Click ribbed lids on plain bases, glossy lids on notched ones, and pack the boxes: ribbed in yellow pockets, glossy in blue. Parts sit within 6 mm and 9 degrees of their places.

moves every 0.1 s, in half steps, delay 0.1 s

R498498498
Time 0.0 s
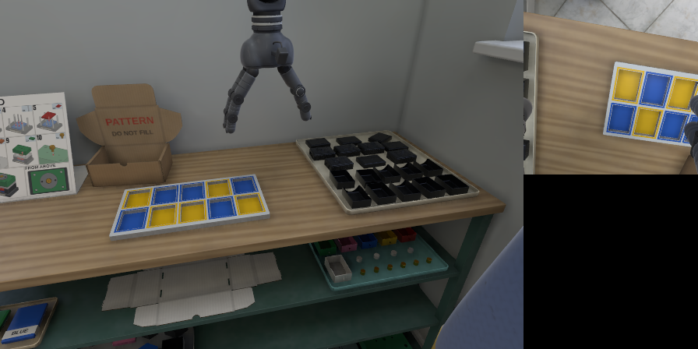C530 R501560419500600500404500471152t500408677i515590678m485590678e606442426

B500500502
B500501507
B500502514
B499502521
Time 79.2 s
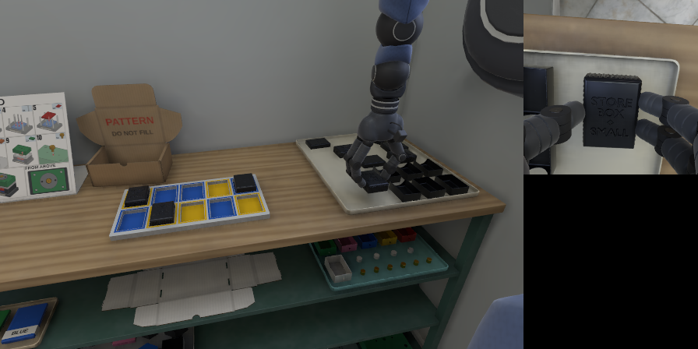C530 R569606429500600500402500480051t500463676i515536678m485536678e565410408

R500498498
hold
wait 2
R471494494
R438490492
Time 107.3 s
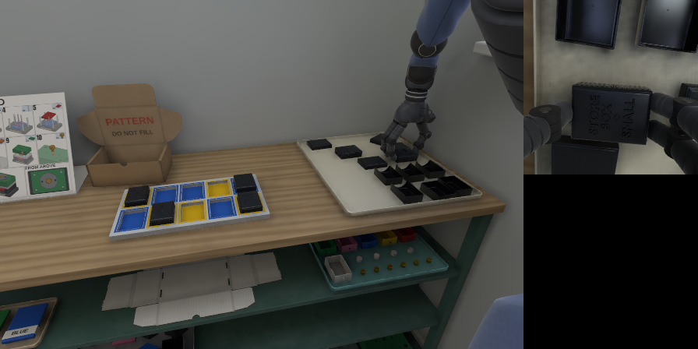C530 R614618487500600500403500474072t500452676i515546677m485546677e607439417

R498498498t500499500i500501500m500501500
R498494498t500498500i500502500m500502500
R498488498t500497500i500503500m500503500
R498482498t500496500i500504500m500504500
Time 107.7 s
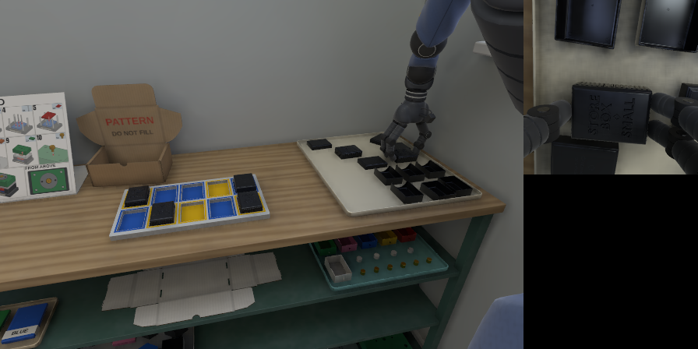C530 R614618487500600500403500474077t500449676i515548677m485549677e607439418

R498466498t500496500i500504500m500504500
R498454498t500498500
R501446496
R499450496
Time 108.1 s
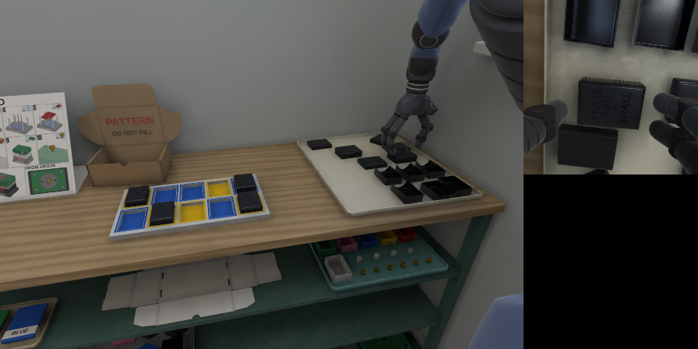C530 R614611487500600501403500474084t500446676i515552677m485552677e606435415

R498468498
R498488498
hold
hold
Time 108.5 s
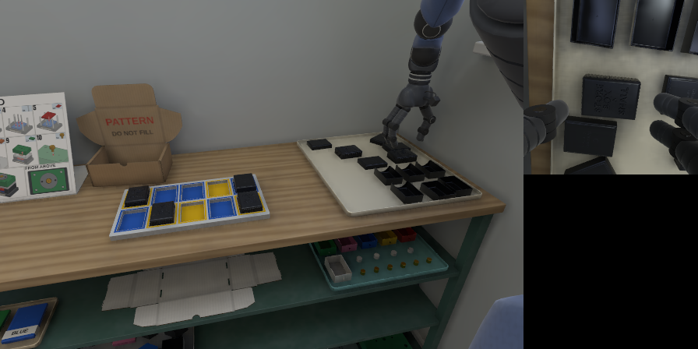C530 R614605487500600500403500474084t500446676i515552677m485552677e605430413

R469500492500502500500
R436502485
R408504482500504498500
R394506477
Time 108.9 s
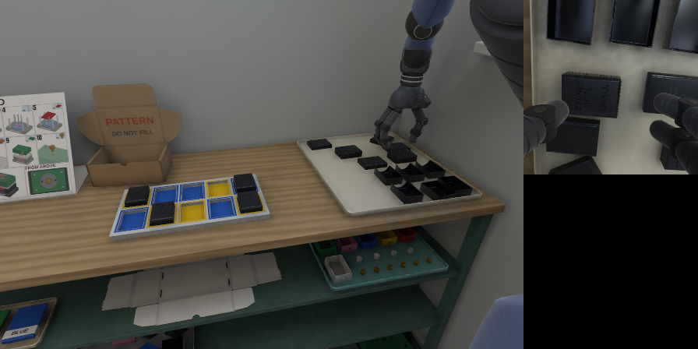C530 R605606486500600500403500475084t500446676i515552677m485552677e603430413

R404506479500502500500
R428504484500502502500
R461500490
hold
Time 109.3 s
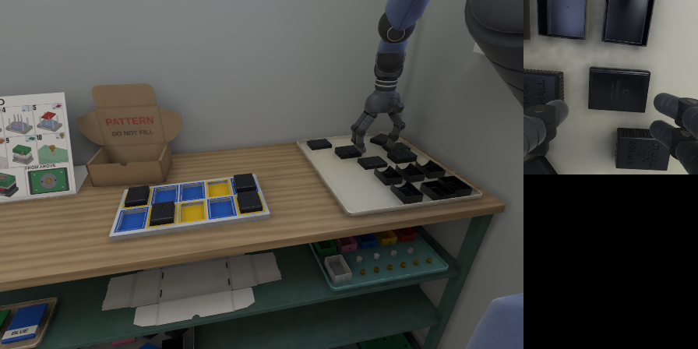C530 R587608482500600500403500477084t500446676i515552677m485552677e597428415

hold
hold
hold
hold
R498508491
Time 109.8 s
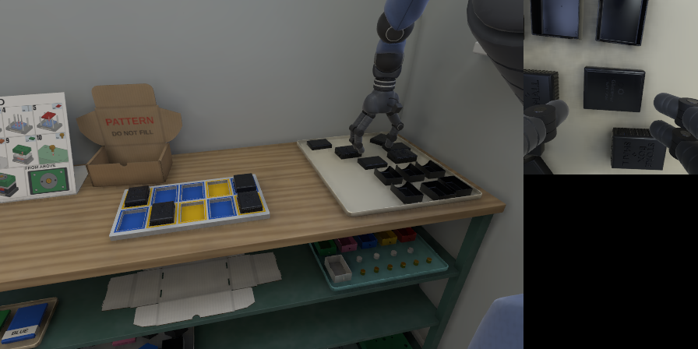C530 R587608482500600500403500477084t500446676i515552677m485552677e597428415

R499518484500502500500
R499520484
R498520489
R499528494
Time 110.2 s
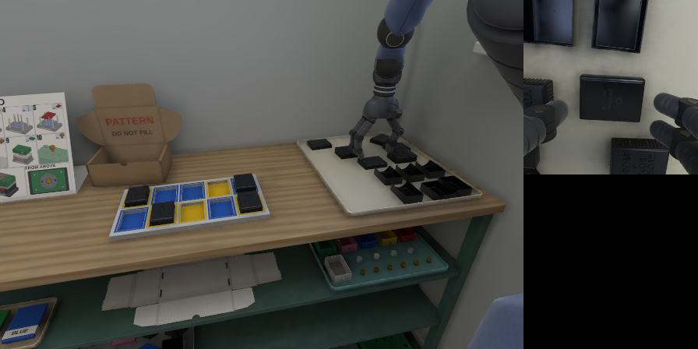C530 R587612480500600500402500478084t500446676i515552677m485552677e597430416

R499534496
R498530498
R498518498
R500506498
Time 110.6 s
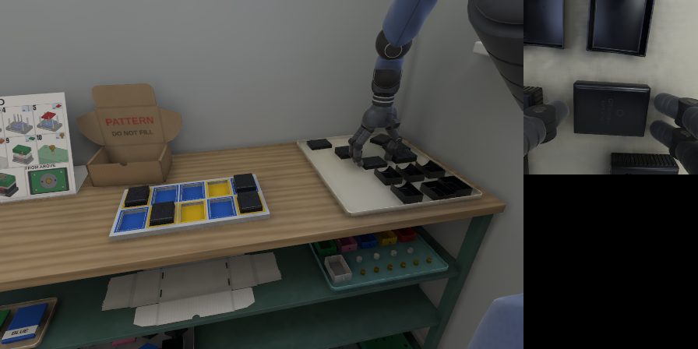C530 R587619479500600500402500478084t500446676i515552677m485552677e597436419

hold
R498496498
hold
Rt500505501i500495501m500495501
R498498498t500505501
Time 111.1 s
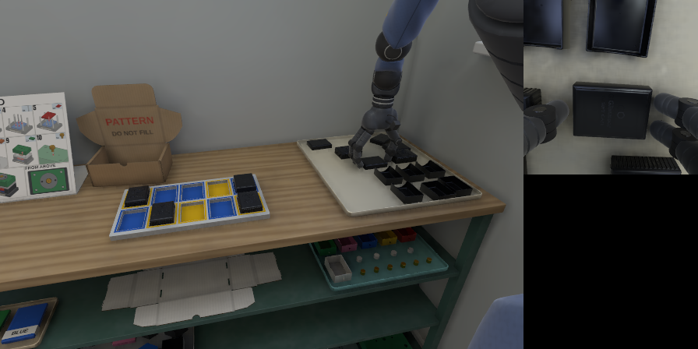C530 R587620479500600500402500478084t500446676i515552677m485552677e597436420

Rt500505500i500495500m500495500
R498500498t500505500i500495500m500495500
Rt500500499i500499500m500499500
Rt500509499i500493500m500493500
R500496498t500519496i500486498m500486498
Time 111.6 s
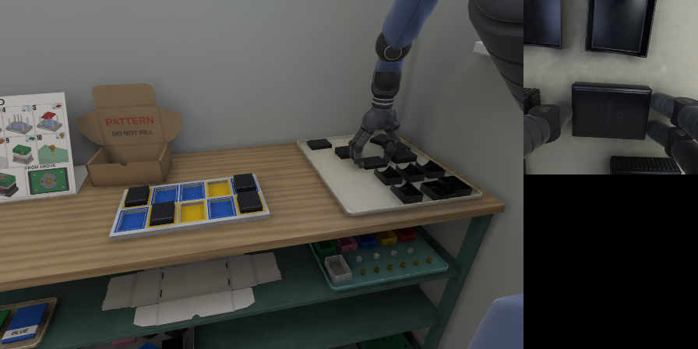C530 R587620479500600500402500478076t500450677i515548678m485548678e598437420

R500484498500500498500t500528494i500479497m500479497
R498472498
R497462495t500527494i500478496m500478496
R499458494500498500500
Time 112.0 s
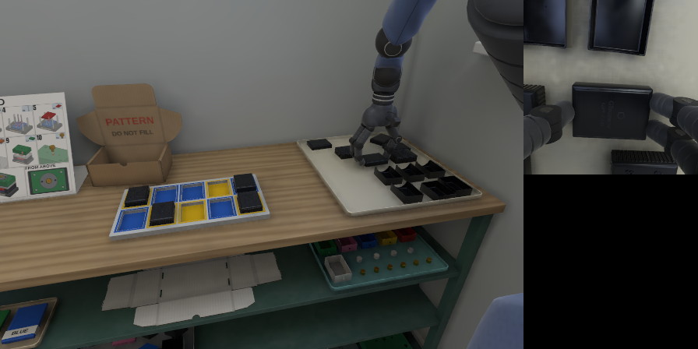C530 R587616480500600500402500478072t500453676i515547678m485547678e597435419

R504466491500482500500
R511476486500464500500
R517484477500448500500
R520490469500440500500
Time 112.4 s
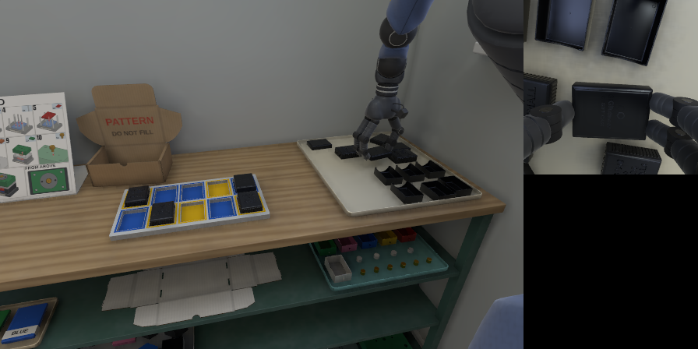C530 R588610477500600500408500461072t500453676i515547678m485547678e595429415

R524494464500436500500
R525494464500434500500
R524496464498434500500
R525498466498434500500
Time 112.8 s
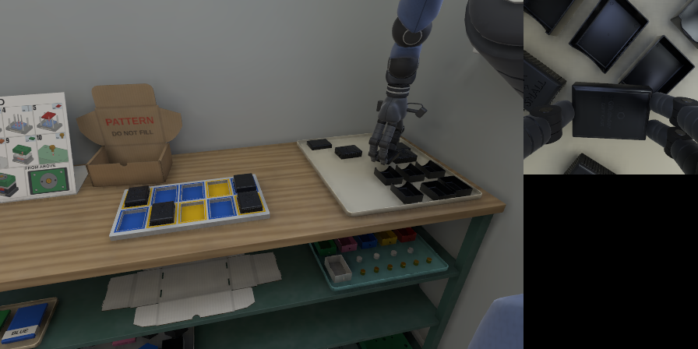C530 R594610470500600500437500422072t500453676i515547678m485547678e589424414

R524500464500434500500
R524498464500434500500
R523498466500434500500
R523498466500438500500
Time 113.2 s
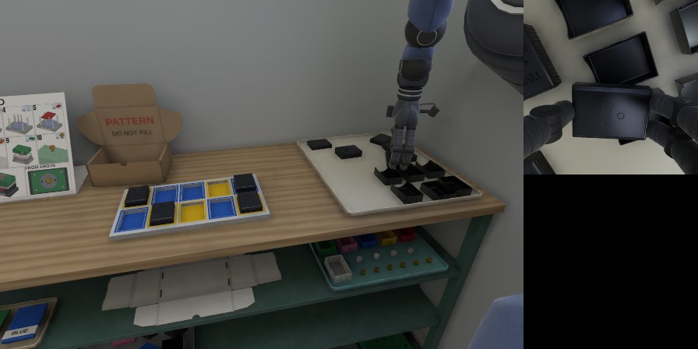C530 R599610463500600500483500401072t500453676i515547678m485547678e582422415

R520498471500448500500
R514498478500460500500
R507498487500478500500
hold
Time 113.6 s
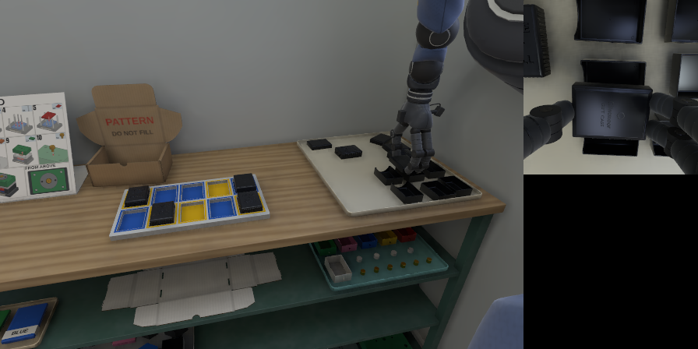C530 R603610458500600500518500402072t500453676i515547678m485547678e577422416

hold
hold
R507500505494500487500
R516502511489500475500
R514506511490500478500
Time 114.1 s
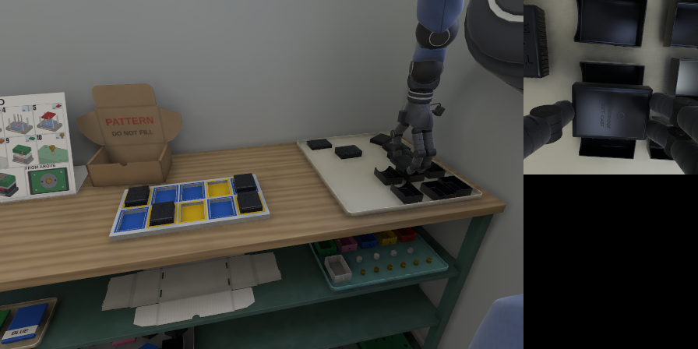C530 R604610458503600498519498402072t500453676i515547678m485547678e574423417

R509506506493500484500
R506506501
R504506499
R507504497500498498500
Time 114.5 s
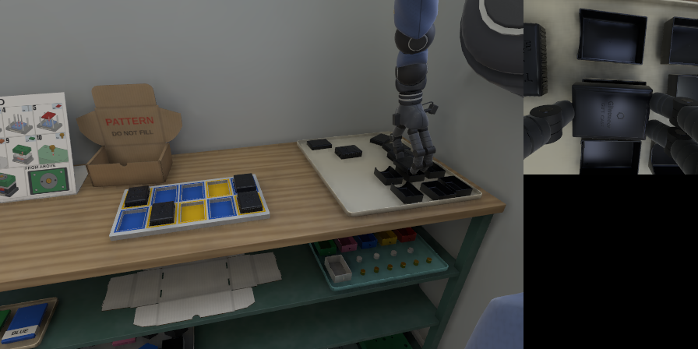C530 R607612461515599492518490402072t500453676i515547678m485547678e564427421

R511500498500498500500
R512500500497502514500
R512502500495504525500
R511502494498502522500
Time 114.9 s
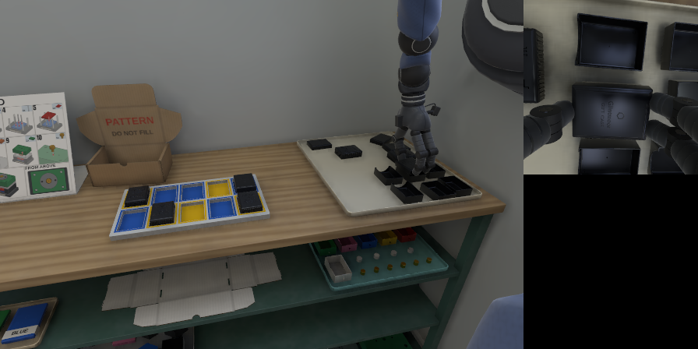C530 R609613461512599491519489402072t500453676i515547678m485547678e568428422

R507500487
R501500484511500504500
R497504485520500504500
R500502490516500503500
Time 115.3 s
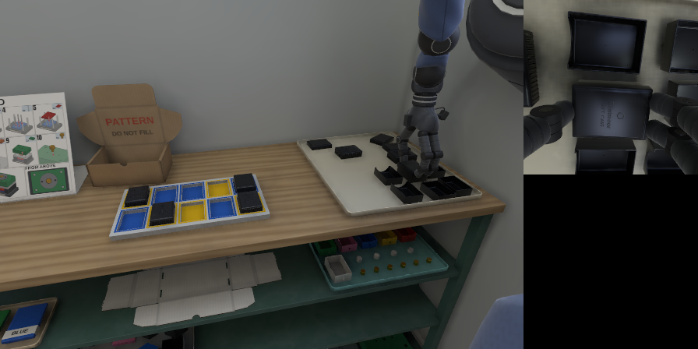C530 R610615459502600493519493402072t500453676i515547678m485547678e577428420

hold
hold
hold
R496506497
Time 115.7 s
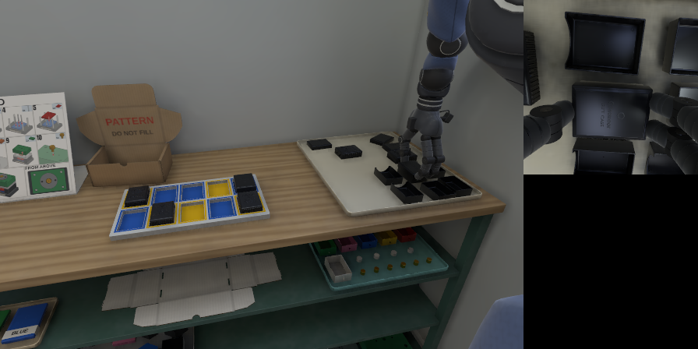C530 R611615458500600500519500402072t500453676i515547678m485547678e580427419

R498512498
R498516498
R500516498
R498514498
